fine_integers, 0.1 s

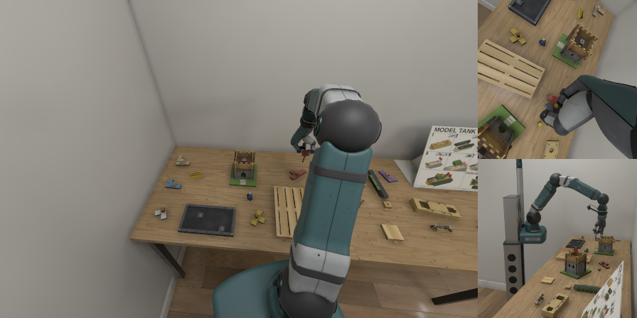R 505 -266 1010, -34 -50 -80, 48 64 -60, 0, tips 33 35 107, 19 34 105, 6 43 74. Base. Camera 19 154 1552, 68 -17 -71, -24 -97 0
50530,-26571,101012,-8794,-26850,9041,0,3337,3547,10671,1949,3406,10488,626,4332,7401,0,0,0

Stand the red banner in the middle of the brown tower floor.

53167,-22063,100405,-8868,-26783,9029,13,3110,3640,10652,1946,3334,10415,620,4334,7387,-1,-1,0
